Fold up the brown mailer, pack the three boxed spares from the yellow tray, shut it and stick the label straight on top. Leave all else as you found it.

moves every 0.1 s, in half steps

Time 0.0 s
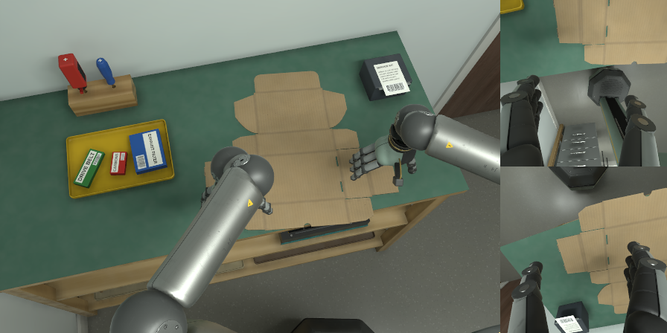C566 R584758365500600500400500502126t500425645i523574647m500574647r477574647e637671312 L490742331500600500600500498126t500576645i523426647m500426647r477426647e466657260

R502498498 L502498498
Rt500498499i500503499m500503499r500503499
Rt500490494i500510495m500510495r500510495
Rt500481487i500520489m500520489r500520489
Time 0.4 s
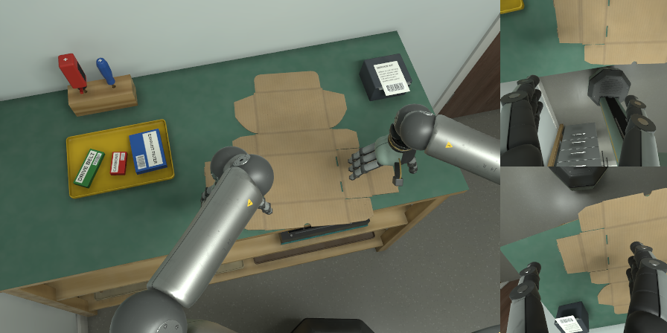C566 R584758365500600500400500502126t500420642i523580644m500580644r477580644e637671312 L490742331500600500600500498126t500576645i523426647m500426647r477426647e466657260

Rt500477482i500524484m500524484r500524484
Rt500481484i500519486m500519486r500519486
Rt500487489
hold
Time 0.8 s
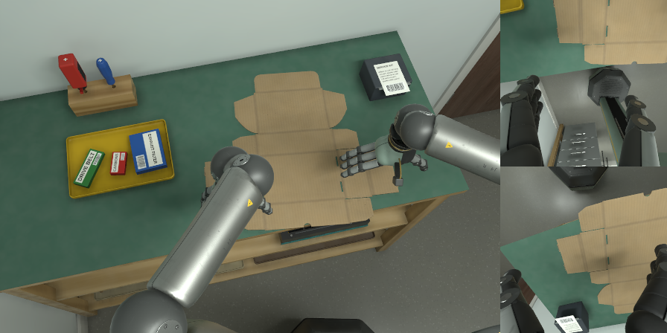C566 R584757365500600500400500502126t500401627i523601630m500601630r477601630e637671312 L490742331500600500600500498126t500576645i523426647m500426647r477426647e466657260

hold
hold
R504496497 L504496497
R502490498e498492502 L504488497e501490504
R502478498e498482502 L502478498e501480504
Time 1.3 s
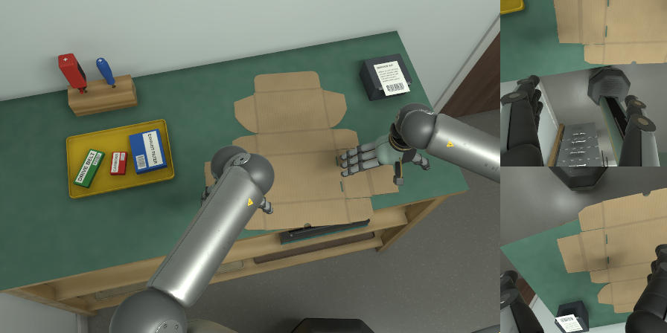C566 R584756365500600500400500502126t500398625i523601629m500601629r477601629e637670311 L490741331500600500600500498126t500576645i523426647m500426647r477426647e466656259

R502470498e496472503 L502468498e501470506
R502462498e496464503 L502460498e501462506
R502454498e496458501 L502454498e503456504
R504446497e496456499 L502446498e506454501
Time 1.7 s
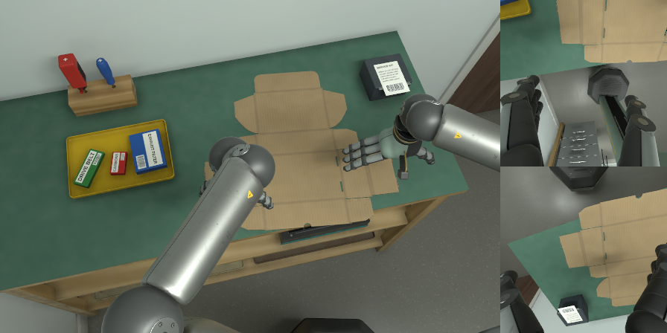C566 R584747365500600500400500502126t500398625i523601629m500601629r477601629e637662311 L490731331500600500600500498126t500576645i523426647m500426647r477426647e466648259

R504448497e496460499 L504448497e506456501
R502456498e496462501 L504456497e503460504
R502458498e496462503 L502458498e501460506
R502458498e496462503 L500458498e501458506
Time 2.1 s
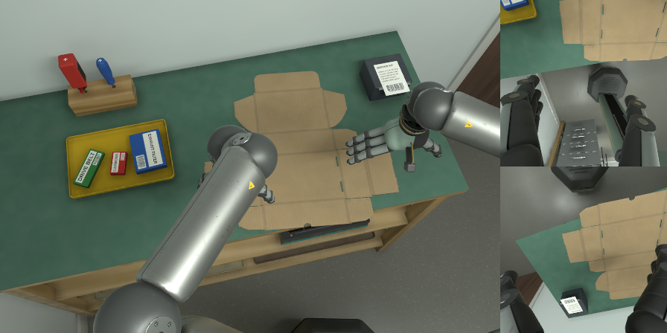C566 R584737365500600500400500502126t500398625i523601629m500601629r477601629e637652311 L490722331500600500600500498126t500576645i523426647m500426647r477426647e467638259

R502458498e496460503 L502456498e503458504
R502460498e496462503 L504458497e503458506
R503458495e496462503 L504458497e501460506
R504458497e498462502 L502458498e501460506
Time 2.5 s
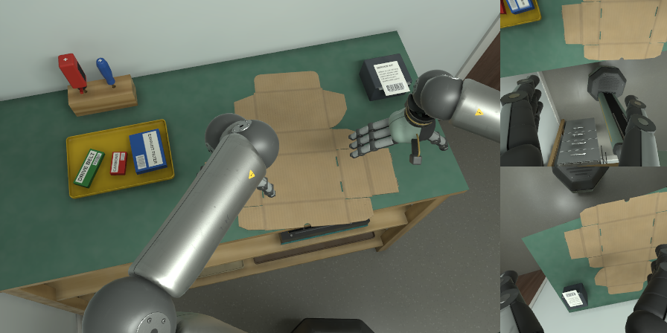C566 R584728365500600500400500502126t500398625i523601629m500601629r477601629e637643311 L490712331500600500600500498126t500576645i523426647m500426647r477426647e467629259

R502458498e496460501 L502458498e501458504
R502456498e496460501 L502456498e503458504
R502458498e496462503 L502458498e503460506
R504460497e496464503 L502458498e501460506
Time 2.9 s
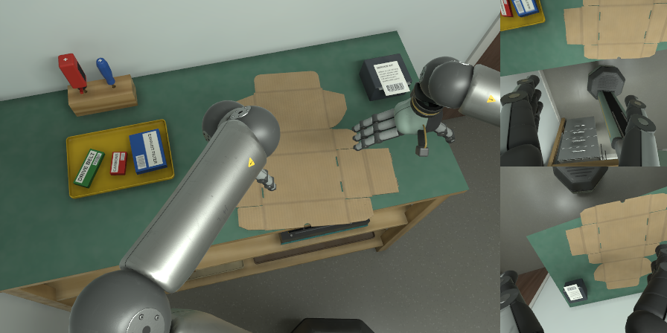C566 R584719365500600500400500502126t500398625i523601629m500601629r477601629e637634311 L490703331500600500600500498126t500576645i523426647m500426647r477426647e467620259

R504460497e496462503 L504458497e501460506
R502458498e496462503 L504458497e501460506
R502456498e496462501 L501458496e503458504
R501458496e496460501 L501456496e503458504
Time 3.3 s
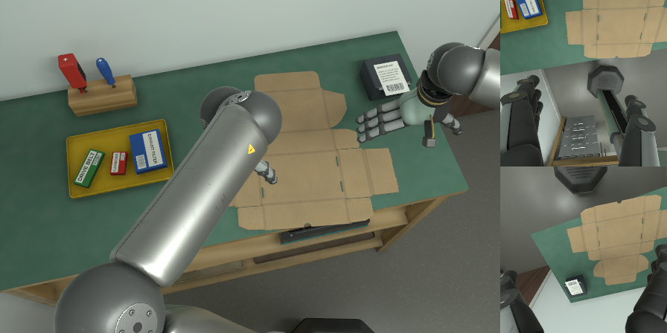C566 R584710365500600500400500502126t500398625i523601629m500601629r477601629e637625311 L489694331500600500600500498126t500576645i523426647m500426647r477426647e467611259

R503460495e496462503 L504458497e501460506
R504458497e496462503 L504458497e501460506
R502458498e496462503 L502458498e503460506
R502462498e496462503 L502460498e501460506
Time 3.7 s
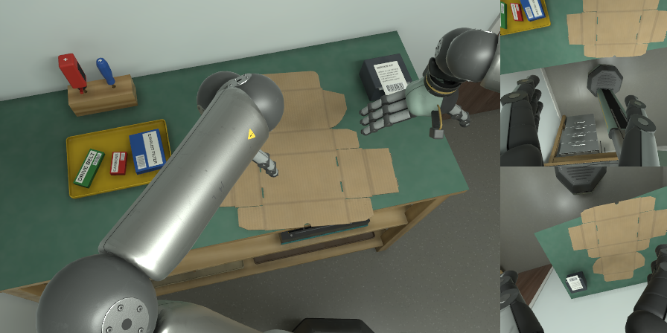C566 R584701365500600500400500502126t500398625i523601629m500601629r477601629e637616311 L490685331500600500600500498126t500576645i523426647m500426647r477426647e467602259

R502470498e499466506 L502468498e497464509
R504480497e499478506 L504480497e497476509
hold
hold
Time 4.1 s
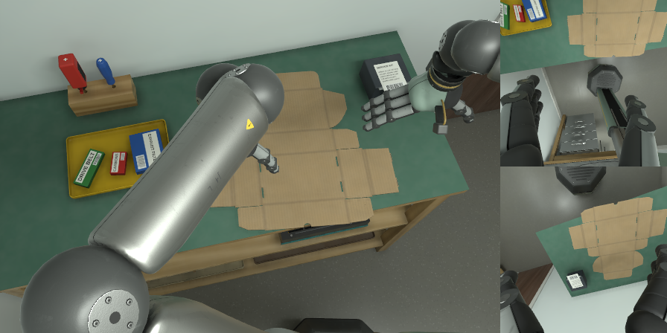C566 R584698365500600500400500502126t500398625i523601629m500601629r477601629e637611312 L490683331500600500600500498126t500576645i523426647m500426647r477426647e466597260

L502496498
hold
R501496496
hold
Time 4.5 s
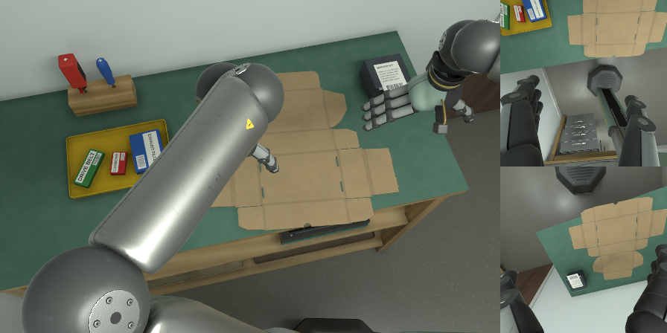C566 R584698365500600500400500502126t500398625i523601629m500601629r477601629e637611312 L490682331500600500600500498126t500576645i523426647m500426647r477426647e466597260

B505503506
B515508518
B527515533
L493504507 B536520543
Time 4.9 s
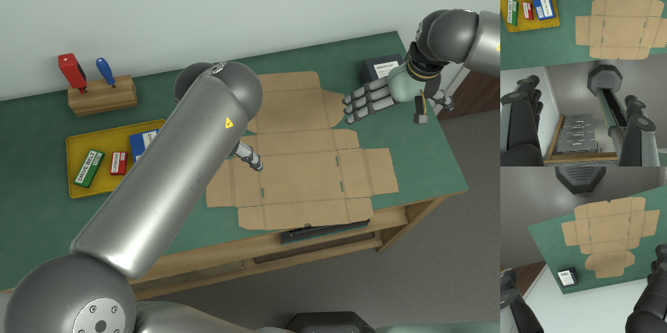C566 R575697370500600501400500496126t500398625i523601629m500601629r477601629e629611321 L482681331499600500600501503126t500576645i523426647m500426647r477426647e461597260

B541524549
B543525550
B538522545
B529516536
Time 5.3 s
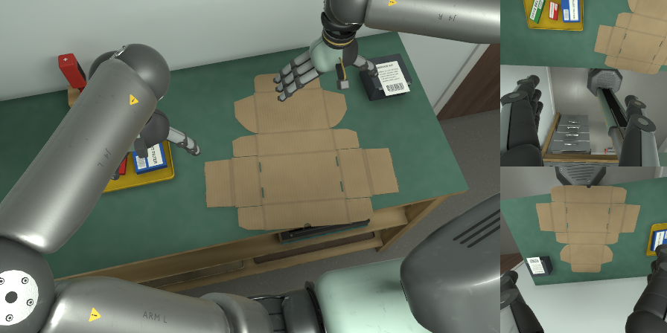C566 R536698389501600500402501480126t500398625i523601629m500601629r477601629e603611345 L451683336501600499598500519126t500576645i523426647m500426647r477426647e447597260

B518510523
B507504510
hold
hold
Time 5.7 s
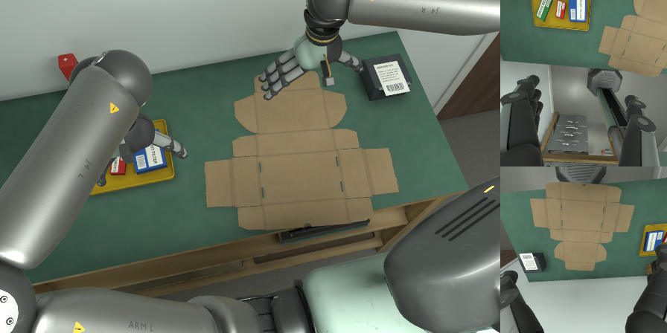C566 R533697389500600500403500478126t500398625i523601629m500601629r477601629e597610350 L449682333500600500598500522126t500576645i523426647m500426647r477426647e443597258

hold
hold
hold
hold
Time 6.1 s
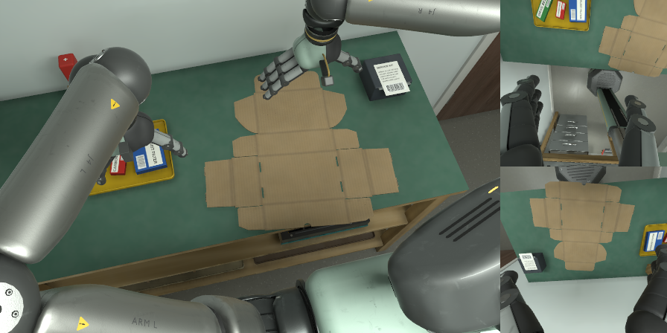C566 R531698390501600500403501478126t500398625i523601629m500601629r477601629e596611350 L448683334500600500598500522126t500576645i523426647m500426647r477426647e443597259

hold
hold
hold
hold
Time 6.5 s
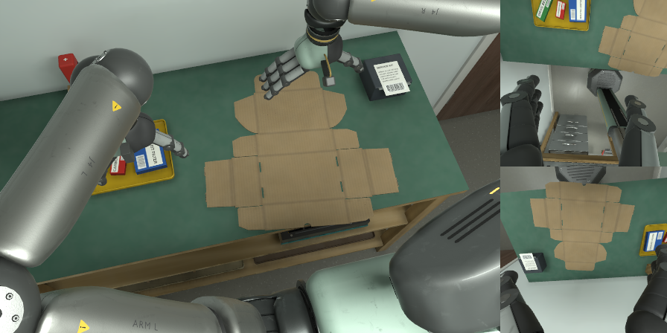C566 R532697389500600500403500478126t500398625i523601629m500601629r477601629e596611350 L449682333500600500598500522126t500576645i523426647m500426647r477426647e443597258

L498500500500498500500
L494500501502494500500
L492498499504488497500
L488496498506482497500
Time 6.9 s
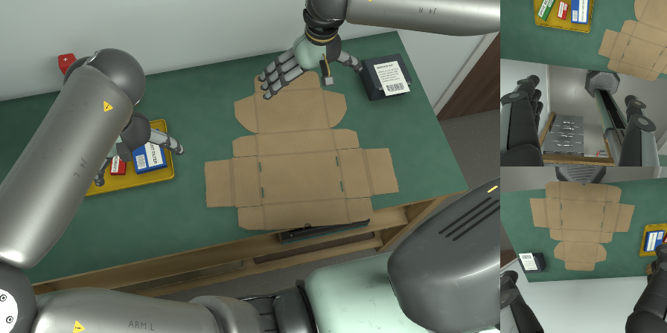C566 R532698390500600500403500478126t500398625i523601629m500601629r477601629e596611350 L447682334501600501596499527126t500576645i523426647m500426647r477426647e442598258

L484496498508476497500
L478498499508470497500e488512488
L472500502509464495500e487514484
L466502503511460492500e481520481
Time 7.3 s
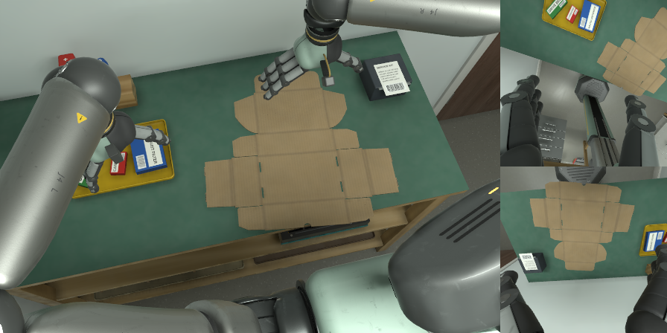C566 R532697390500600500403500478126t500398625i523601629m500601629r477601629e596611350 L441682335504600509586492551126t500576645i523426647m500426647r477426647e439601253

L462504502511454490500e474528478
L460506500510448488500e472532476
L458510500510444486500e472536476
L456514501509442482500e472540474
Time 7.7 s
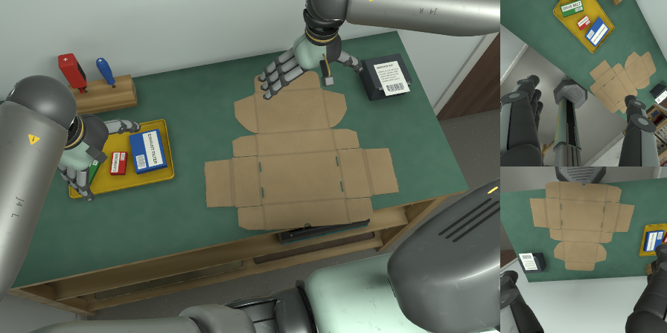C566 R532697390500600500403500478126t500398625i523601629m500601629r477601629e596611350 L431685336509598519558480579126t500576645i523426647m500426647r477426647e433608247

L456518501511438480500e470546474
L454524501511432478500e467554473
L454530503508430474500e468556479
L456538505506430471500e471558482
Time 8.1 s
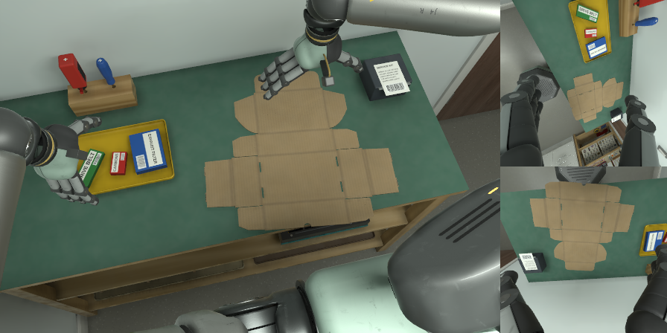C566 R532697390500600500403500478126t500398625i523601629m500601629r477601629e596611350 L422690337513594530514468594126t500576645i523426647m500426647r477426647e426620240

L460544506503428467500e470566486
L465550509503426465500e470574488
L470556513500426464500e473574494
L478562515498426460500e475574498
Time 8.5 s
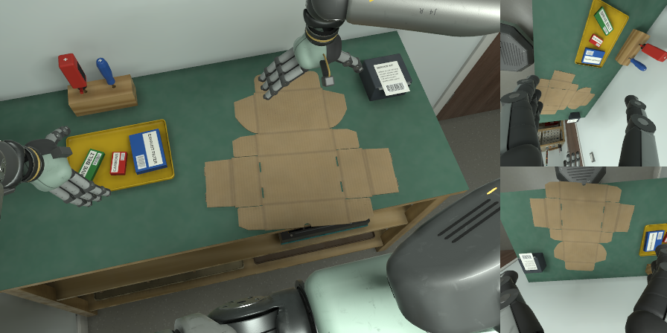C566 R532697390500600500403500478126t500398625i523601629m500601629r477601629e596611350 L413703340519589541449473581126t500576645i523426647m500426647r477426647e420635237

L485568521496426458500e477580506
L494572527493428457500e478584515
L503574532491430455500e483580523
L514576536489434455500e486580528
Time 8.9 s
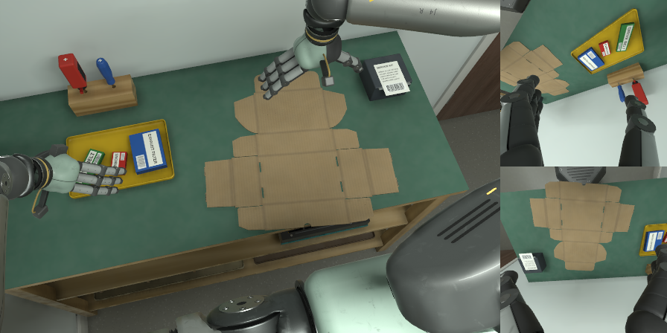C566 R532698390500600500403500478126t500398625i523601629m500601629r477601629e596611350 L412720348525584548409503542126t500576645i523426647m500426647r477426647e415652240

L525578543487436455500e489584534
L532574548485438456500e492580542
L542574550483440456500e497576547
L549566557483444458500e500568555
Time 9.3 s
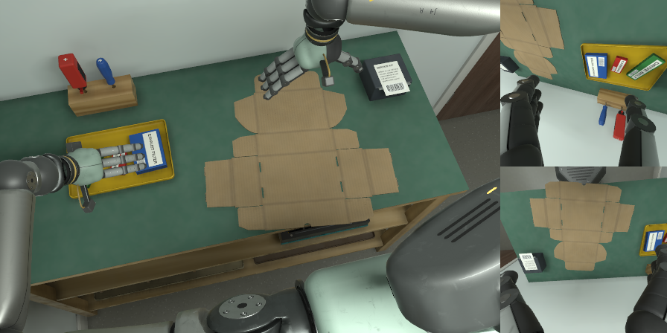C566 R532698390500600500403500478126t500398625i523601629m500601629r477601629e596611350 L420737359530581550407536496126t500576645i523426647m500426647r477426647e414668248

L557564558479444459500e505566560
L562560559478448461500e510560563
L566554559478452465500e512550565
L572548558479454467500e515544569
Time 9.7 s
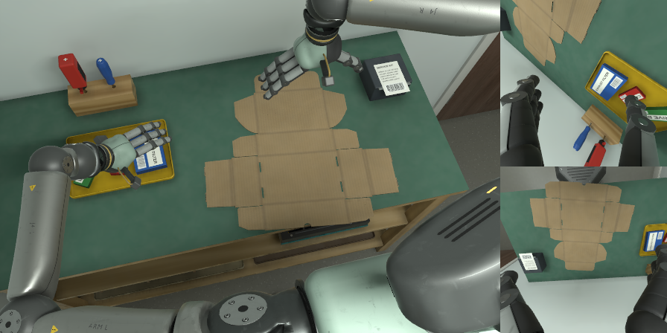C566 R532698390500600500403500478126t500398625i523601629m500601629r477601629e596611350 L434750373534580549430557456126t500576645i523426647m500426647r477426647e415681261

L571540556479458471500e518540566
L571536554480460473500e520534568
L573530552480462475500e522526565
L570526550483464478500e522520565
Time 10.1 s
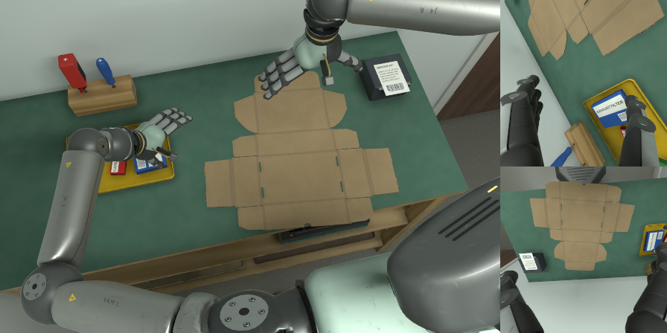C566 R532697390500600500403500478126t500398625i523601629m500601629r477601629e596611350 L449758386536581547459559430126t500576645i523426647m500426647r477426647e419688275

L570522546483466482500e524516563
L565516543483468484500e526514561
L561512539486472486500e525510557
L554510534488474488500e524506551
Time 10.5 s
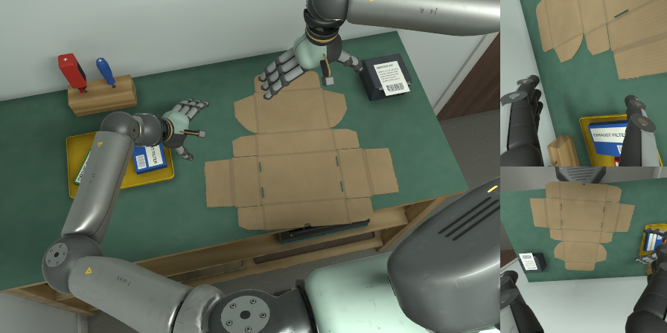C566 R532698390500600500403500478126t500398625i523601629m500601629r477601629e596611350 L462762395534582545483553417126t500576645i523426647m500426647r477426647e424691288

L551506531488476490500e523502547
L546504525489478492500e523500545
L540504522491482493500e520498537
L533502519493486495500e519498533
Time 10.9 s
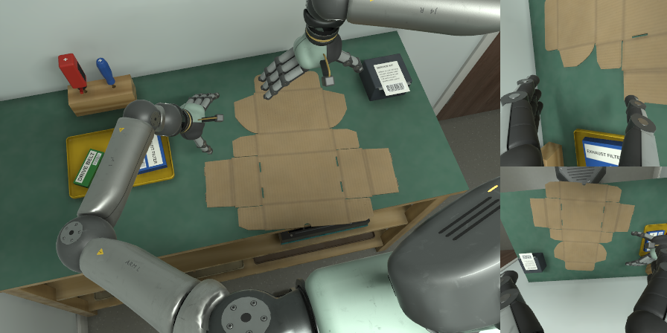C566 R532697390500600500403500478126t500398625i523601629m500601629r477601629e596611350 L471763401533584544500546411126t500576645i523426647m500426647r477426647e429691297

L529500516495488497500e516500528
L524498512498490498500e514500522
L517500507498492498500e511500519
L511496504
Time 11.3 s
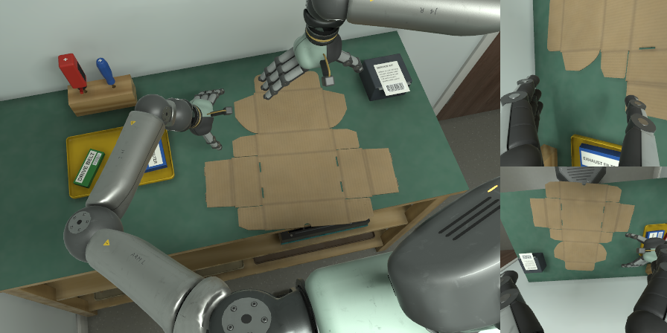C566 R532697390500600500403500478126t500398625i523601629m500601629r477601629e596611350 L475764404531584544507544411126t500576645i523426647m500426647r477426647e431690301

L506498499500498500500
L504498497
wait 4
L504496497
hold
hold
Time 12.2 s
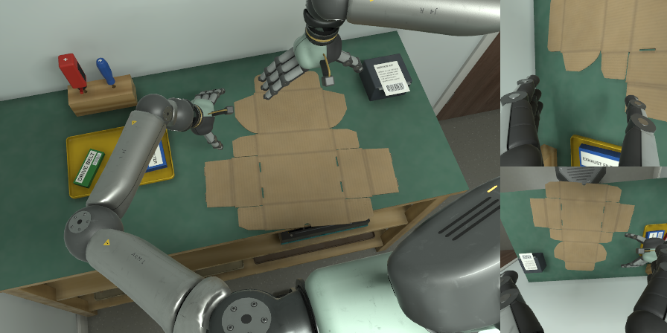C566 R532697390500600500403500478126t500398625i523601629m500601629r477601629e596611350 L476763404531584544508544411126t500576645i523426647m500426647r477426647e431690301

L502496498
hold
R506502499t500502501i500498501m500498501r500498501 Lt500498500i500502500m500502500r500502500
R520522501503502506500t500505505i500494504m500494504r500494504 L504498497t500495500i500505500m500505500r500505500
R537544506504504512500t500508508i500491506m500491506r500491506 Lt500492500i500508500m500508500r500508500
R552558510504506516500t500511510i500489507m500489507r500489507 Lt500490500i500510500m500510500r500510500
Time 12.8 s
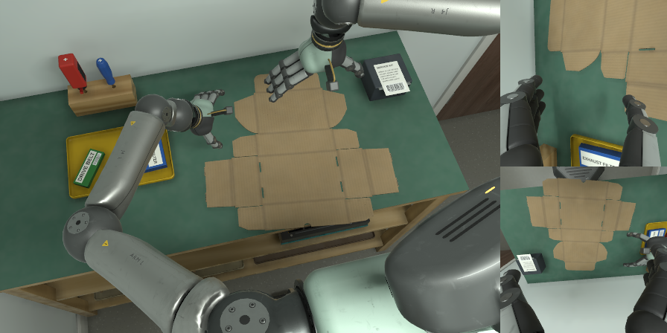C566 R535703391496600502402497479126t500401628i523596633m500596633r477596633e604613354 L476763404531584544508544411121t500571645i523432647m500432647r477432647e431690301

R558566511505506517500t500512510i500488508m500488508r500488508 Lt500490500i500510500m500510500r500510500
R562574511507508517500t500513509i500490506m500490506r500490506e593544528 Lt500492500i500510500m500510500r500510500
R564578510507508519500t500513508i500491506m500491506r500491506e594548520 Lt500493500i500511500m500510500r500510500
R567584512507508521500t500513508i500490506m500490506r500490506e599558515 Lt500494500i500511500m500511500r500511500
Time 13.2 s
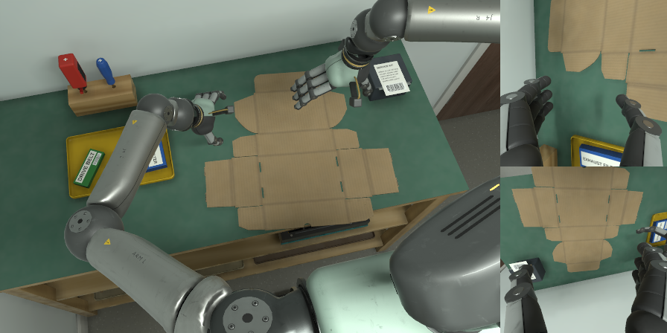C566 R548719394484598507402485484126t500415639i523583641m500583641r477583641e625622360 L476763404531584544507544411098t500560646i523445647m500444647r477444647e431690301

R571588513509508521500t500511506i500489506m500489506r500489506e602566509 Lt500493500i500510500m500510500r500510500
R573588515509508521500t500510504i500488504m500488504r500488504e599568501 Lt500493500i500504500m500504500r500504500
R571588515509510521500t500509502i500489502m500489502r500489502e596574493 Lt500492499i500503500m500504500r500504500
R567584514509508521500i500490500m500490500r500490500e593590488 Lt500498500i500501500m500501500r500501500
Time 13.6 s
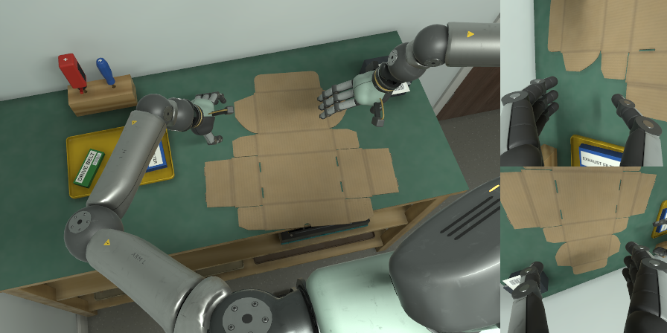C566 R563739398469594515405471489124t500427645i523569647m500569647r477569647e647637360 L476763404531584544508544411083t500553646i523453647m500453647r477453647e431690301

R565580512511508519500t500504500i500491500m500491500r500491500e594600478 Lt500495500i500506500m500506500r500506500
R561574513511508517500t500504500i500490500m500490500r500490500e579590472 Lt500500499i500501500m500501500r500501500
R556570512509508517500t500507500i500490500m500490500r500490500 Lt500497500
R550560511508506515500t500509500i500489500m500489500r500489500 Lt500495500i500502500m500502500r500502500
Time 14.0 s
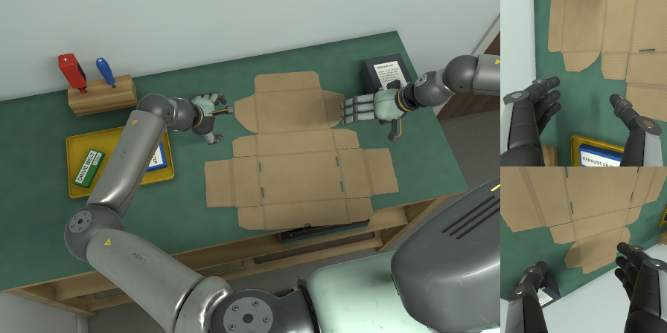C566 R576756401458588523409459492106t500433646i523557647m500557647r477557647e665656353 L476763404531584544508544411077t500551645i523455647m500455647r477455647e431690301

R539550506508504511500t500510500i500489500m500489500r500489500 Lt500485499i500507499m500507499r500507499
R525530504505502507500t500510499i500496500m500496500r500496500 Lt500498500i500499500m500499500r500499500
Rt500509499i500496500m500496500r500496500
Rt500509500m500497500r500497500
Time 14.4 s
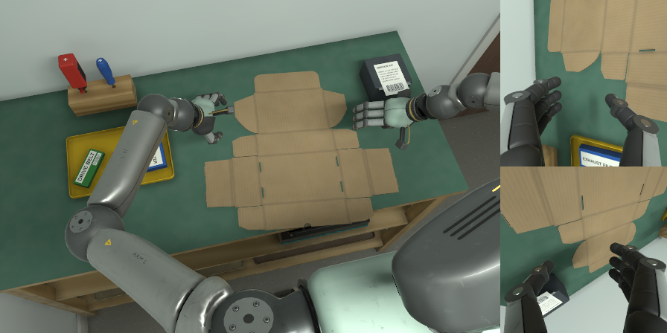C566 R582763402454585527411454492086t500444645i523548647m500548647r477548647e671662350 L476763404531584544507544411070t500545645i523456647m500456647r477456647e431690301

Rt500502500i500499500m500499500r500499500
Rt500511501i500492500m500493500r500493500
Rt500501500i500499500m500499500r500499500
R499498496t500504500
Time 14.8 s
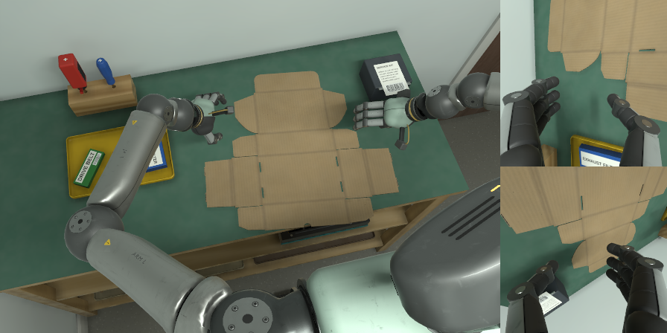C566 R582763402454585527411454492074t500451646i523543647m500543647r477543647e671662350 L476763404531584544507544411074t500547645i523455647m500455647r477455647e431690301

R497496496t500501499
Rt500502499
hold
hold
